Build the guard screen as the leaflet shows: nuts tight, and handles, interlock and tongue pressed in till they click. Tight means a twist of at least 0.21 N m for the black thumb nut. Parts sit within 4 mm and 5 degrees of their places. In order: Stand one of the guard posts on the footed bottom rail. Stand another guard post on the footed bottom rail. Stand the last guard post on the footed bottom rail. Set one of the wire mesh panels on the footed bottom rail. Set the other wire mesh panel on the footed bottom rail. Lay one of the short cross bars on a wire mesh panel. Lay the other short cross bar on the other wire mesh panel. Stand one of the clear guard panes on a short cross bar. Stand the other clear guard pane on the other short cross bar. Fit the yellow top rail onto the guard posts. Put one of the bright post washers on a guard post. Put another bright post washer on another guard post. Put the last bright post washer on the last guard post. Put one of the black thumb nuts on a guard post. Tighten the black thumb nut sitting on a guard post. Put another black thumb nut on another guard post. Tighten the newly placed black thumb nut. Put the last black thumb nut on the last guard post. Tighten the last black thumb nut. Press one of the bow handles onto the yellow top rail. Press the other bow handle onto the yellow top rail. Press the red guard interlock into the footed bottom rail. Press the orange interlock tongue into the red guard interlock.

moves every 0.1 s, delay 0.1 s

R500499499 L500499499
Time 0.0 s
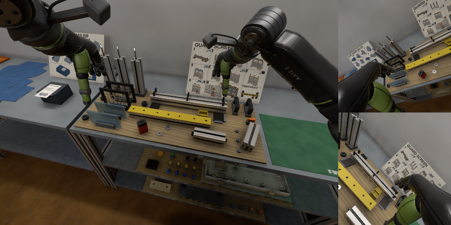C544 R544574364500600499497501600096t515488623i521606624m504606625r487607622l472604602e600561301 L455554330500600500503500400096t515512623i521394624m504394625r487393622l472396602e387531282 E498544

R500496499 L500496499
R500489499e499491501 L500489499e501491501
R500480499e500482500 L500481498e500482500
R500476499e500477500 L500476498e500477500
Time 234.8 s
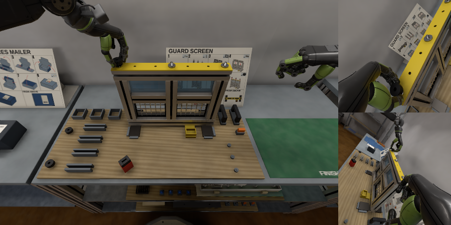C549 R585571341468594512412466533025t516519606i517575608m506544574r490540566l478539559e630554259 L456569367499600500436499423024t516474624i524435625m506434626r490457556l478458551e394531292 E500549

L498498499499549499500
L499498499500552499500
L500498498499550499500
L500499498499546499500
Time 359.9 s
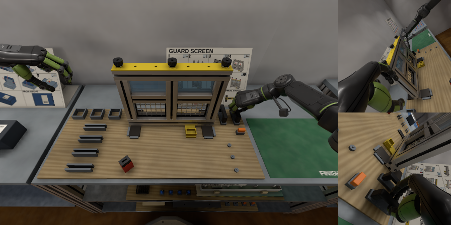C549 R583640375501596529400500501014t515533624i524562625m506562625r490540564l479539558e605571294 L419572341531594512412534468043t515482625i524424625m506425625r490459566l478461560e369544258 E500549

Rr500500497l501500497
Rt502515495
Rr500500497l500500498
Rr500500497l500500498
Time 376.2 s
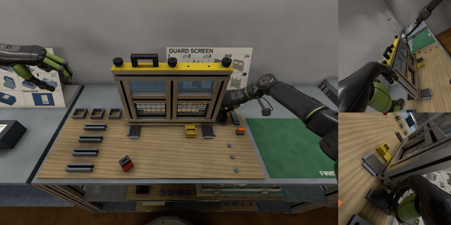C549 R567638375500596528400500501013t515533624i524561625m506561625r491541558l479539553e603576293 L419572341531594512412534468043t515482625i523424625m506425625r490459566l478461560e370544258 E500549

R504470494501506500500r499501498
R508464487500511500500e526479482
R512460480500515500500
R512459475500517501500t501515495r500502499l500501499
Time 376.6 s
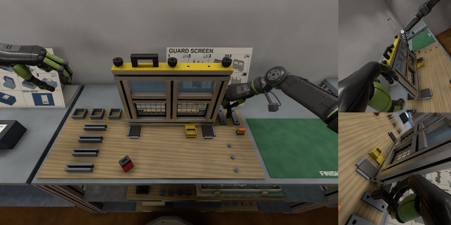C549 R569626372504596529401501512013t515533624i524561625m506561625r490541556l479541552e610570289 L419572341532594512412534468043t515482625i524424625m506425625r490459566l478461560e370544257 E500549

R510459474500518501500
R507458475499518500500
R502457477499518500500
R497456478500517501500
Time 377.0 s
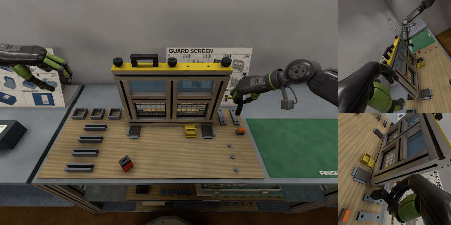C549 R573606361513596527409501541013t515533624i524561625m506561625r490543556l478542551e624559274 L419572341531594512412534468043t515482625i524424625m506425625r490459566l478461560e369544258 E500549

R492455481500517501500
R487454483499518500500
R483455486499518500500e498483506
R480456489500518501500e494482511
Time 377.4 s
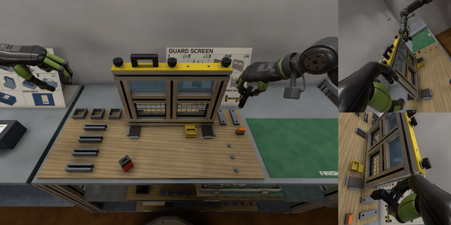C549 R569589354518596523421500561013t515533624i524561625m506561625r490543556l478542551e626554271 L419572341531594512412534468043t515482625i524424625m506425625r490459566l478461560e369544258 E500549

R477457491500518501500e490480517
R474458493499518500500e484480525
R472458495499518500500
R470459497500518500500
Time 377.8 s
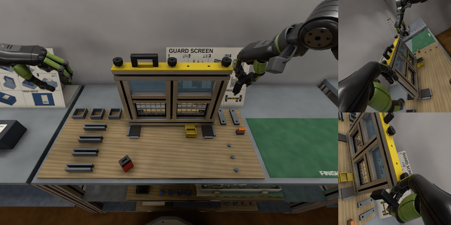C549 R557569351524596517442500582013t515533624i524561625m506561625r490543556l478542551e619543280 L419572341531594512412534468043t515482625i524424625m506425625r490459566l478461560e369543258 E500549

R469461501500518500500
R467464504500518500500
R465468510500518500500
R463473515500517500500
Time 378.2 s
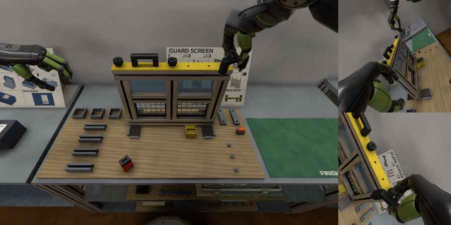C549 R545555352527596511463500593013t515533624i524561625m506561625r490543556l478542551e609535291 L419572341531594512412534468043t515482625i524424625m506425625r490459566l478461560e370543258 E500549

R463482522500517500500
R465492526500517500500
R472505526501516500500e455491519
R480514522501513500500
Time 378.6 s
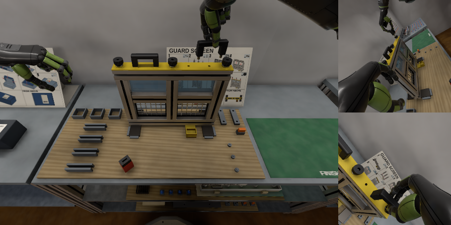C549 R528550363529596502491501600013t515533624i524561625m506561625r490543556l478542551e583525305 L419572341531594512412534468043t515482625i524424625m506425625r490459566l478461560e370543258 E500549

R490518514501509500500
R498519505501506500500
R501511500
hold
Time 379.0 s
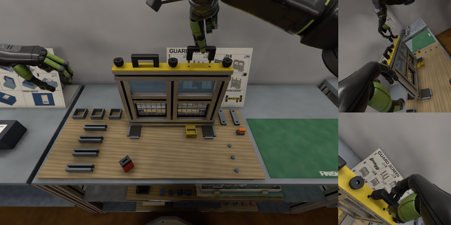C549 R525557367529596500501500600013t515533624i524561625m506561625r490543556l478542551e578527307 L419572341531594512412534468043t515482625i524424625m506425625r490459566l478461560e370544258 E500549

hold
hold
R502503499501499500500
R503507499502499499500
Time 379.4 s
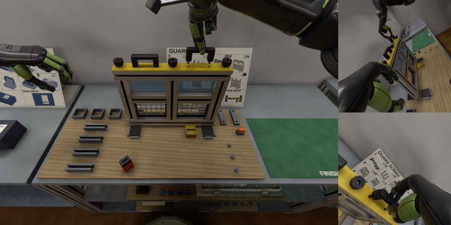C549 R525558367529596501501499600013t515533624i524561625m506561625r490543556l478542551e578528307 L419572341532594512412534468043t515482625i524424625m506425625r490459566l478461560e370544258 E500549

R503505498t500515495i498491497
hold
hold
hold
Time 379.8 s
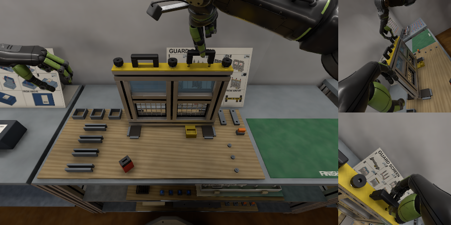C549 R526559367530595502500498600013t514533624i523560625m506561625r490543556l478542551e579529307 L419572341532594512412534468043t515482625i524424625m506425625r490459566l478461560e370544258 E500549

hold
R501499499500501500500
R501500500500502500500
R501501499
R501503499
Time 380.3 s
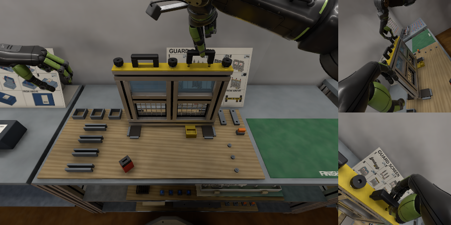C549 R525560367530595501502498600013t514533624i523560625m506561625r490543556l478542551e578529308 L419572341532594512412534468043t515482625i524424625m506425625r490459566l478461560e370544258 E500549

R502503499
R502503499
hold
hold
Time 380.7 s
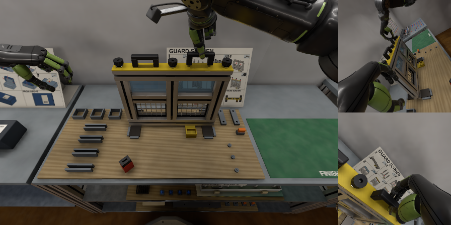C549 R526561367530595501502498600013t514533624i523560625m506561625r490543556l478542551e578530308 L419572341532594512412534468043t515482625i524424625m506425625r490459566l478461560e370544258 E500549

R501499498
hold
Rt502519494i498489496m500490495
R502501499t504530487i497483493m500484492r500500501l500500501
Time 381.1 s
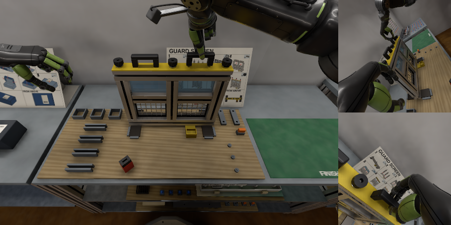C549 R526561367530595501502498600013t514533624i523560625m506561625r490543556l478542551e578530308 L419572341532594512412534468043t515482625i524424625m506425625r490459566l478461560e370544258 E500549

R502502498501501500500t505535484i497481492m499482491
R501503498t505535483
R501504499i498481492r500500499
R501506499l501500499
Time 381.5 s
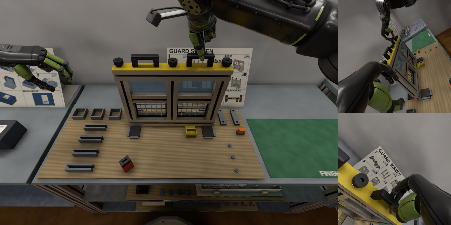C549 R526563367531595502503497600012t513533624i523560625m504560625r490543557l478542552e579531308 L419572341532594512412534468043t515482625i524424625m506425625r490459566l478461560e370544258 E500549

R501508498
R501512498
R501515499
R501517499t506536482i496482492
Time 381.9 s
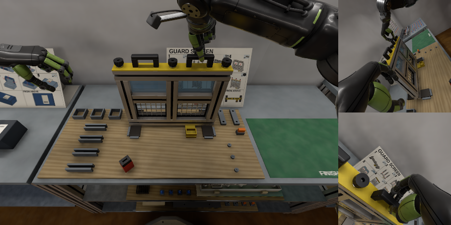C549 R526564368530595503503495600011t513533623i525559625m504560625r490543556l478542551e579532309 L419572341532594512412534468043t515482625i523424625m506425625r490459566l478461560e370544259 E500549

R502518499
hold
hold
R502509499
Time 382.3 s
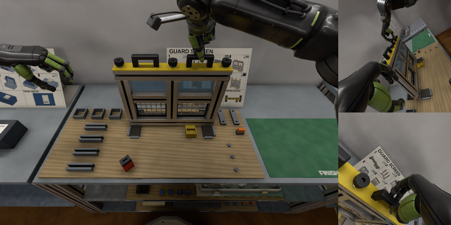C548 R526564369530595504503495600011t512534623i525559625m504560624r490543556l478542551e579532309 L419572342532594512412534468043t515482625i524424625m506425625r490459566l478461560e370544259 E500549

R502503499t505528488i496487495m501487494
R502502499t501510497i499495498m501495498
Rt499499500i500501500m500501500
Rt499498500i501503500m499503500
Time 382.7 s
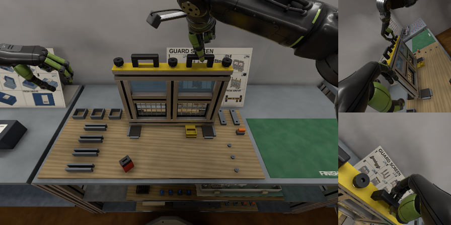C549 R526564368531595502503497600013t513532624i524560625m505561624r490543556l478542551e579531308 L419572341532594512412534468043t515482625i524424625m506425625r490459566l478461560e370544258 E500549

Rt500496500i501505500m499505500
Rt501489500i500512500m500512500r500498504l500500503
Rt502489500m501510500r500499504l500499503
Rt502494501i499506501m502505501r500498507l501498506
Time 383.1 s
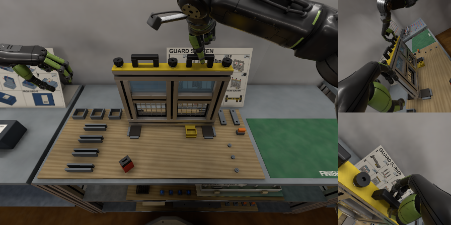C549 R526565367531595502503497600030t513525624i525569625m504570625r490542558l478541552e579532308 L419572341531594512412534468043t515482625i524424625m506425625r490459566l478461560e370544258 E500549

Rl500499504
Rr500500504l500500503
R501498499i499500500r500500502l500500502
R500496499r500500502
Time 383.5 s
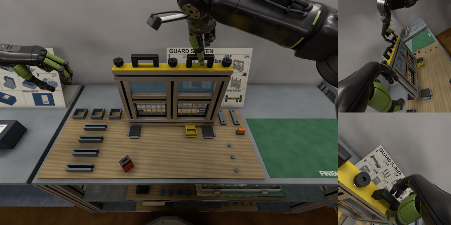C549 R526564367531595502503497600036t515521625i524572626m506572626r490541564l478540557e579532308 L419572341532594512412534468043t515482625i524424625m506425625r490459566l478461560e370544258 E500549

R499492498m500501500
R498480496500498501500r500500502l500500501e496489498
R495470492500496502500e496483496
R483476480501494503500
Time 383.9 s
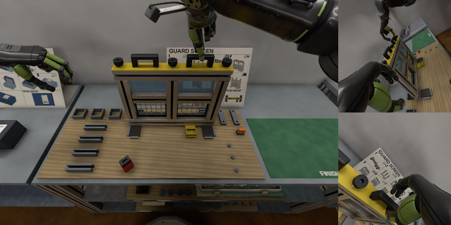C549 R524557366529596502500497600036t515521625i524573626m506573626r490540566l478540559e578527307 L419572341532594512412534468043t515482625i524424625m506425625r490459566l478461560e370544258 E500549

R470491469501491504500l501499501
R465507465500489505500
R465517466500489505500
R467526469500489505500
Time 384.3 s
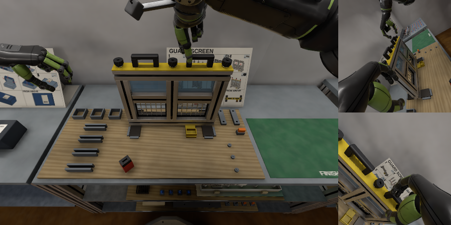C549 R509558353522597507486496599037t515521625i524573626m506573626r490540567l479539560e576528308 L419572341532594512412534468043t515482625i524424625m506425625r490459566l478461560e370544258 E500549

R469531471500489505500e494515506
R471534473500489505500
R472535473500489506500
R473537474500489506500
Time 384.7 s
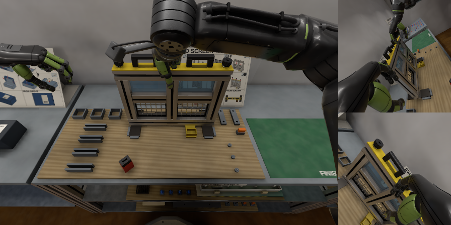C549 R495573341513598511470494595037t515521625i524573626m506573626r490540567l479539560e573536311 L419572341532594512412534468043t515482625i524424625m506425625r490459566l478461560e370544258 E500549

R473538475500490505500
R473538476500490505500
R473538476500489505500e489524505
R474538476501489506500e487523503
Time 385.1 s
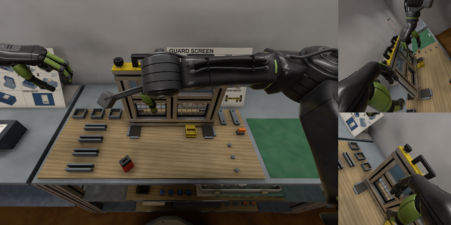C549 R483591331505599512456491589037t515521625i524573626m506573626r490540567l479539560e569547313 L419573341531594512412534468043t515482625i524424625m506425625r490459566l478461560e370544258 E500549

R474538476501489506500e487527502 Le501499502
R474539475500489505500e484533501
R473535476501489505500e483529500
R474539476500489505500e483531498
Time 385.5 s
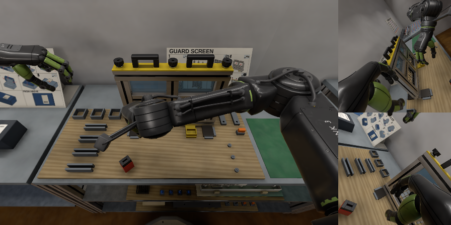C549 R470607321495599514442486581037t515521625i524573626m506573626r490540567l479539560e562559314 L419572341532594512412534468043t515482625i524424625m506425625r490459566l478461560e370543258 E500549

R475539477500490505500e485531497
R479535480500494504500e483526496
R484532483
R491527489
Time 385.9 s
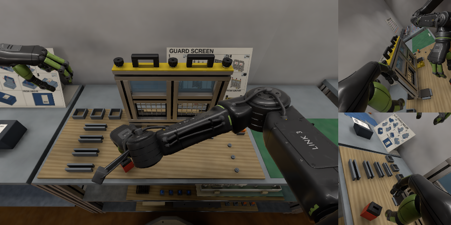C549 R461621314489599513436483575037t515521625i524573626m506573626r490540567l479539560e557568313 L419572341532594512412534468043t515482625i524424625m506425625r490459566l478461560e370543258 E500549

R497521495
R500512498
hold
hold
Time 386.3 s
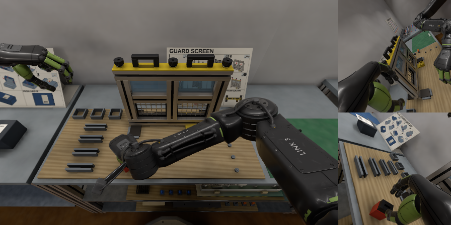C549 R459629312489599513436483575037t515521625i524573626m506573626r490540567l479539560e554575311 L420572341532594512412534468043t515482625i524424625m506425625r490459566l478461560e370543258 E500549

hold
R501508500501499500500
R502517501
R502519501
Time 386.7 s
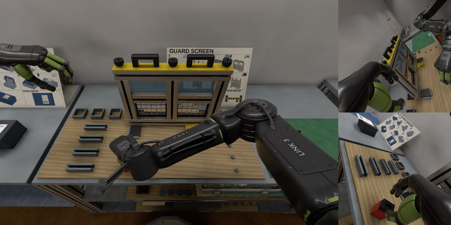C549 R460633312489599513435483574037t515521625i524573626m506573626r490540567l479539560e554577310 L420572341532594512412534468043t515482625i524424625m506425625r490459566l478461560e370543258 E500549

R502516500e500507498
R501512499
R501508499
R501504499
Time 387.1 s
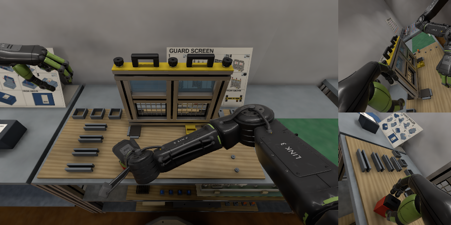C549 R460639312489599513435483574037t515521625i524573626m506573626r490540567l479539560e554580309 L419572341532594512412534468043t515482625i524424625m506425625r490459566l478461560e370543258 E500549

R501501499
hold
Rt500507500i500493500m500494500
Rt500503500i500498500m500499500
Rt501508498i500496499m500496499r500500498l500500499
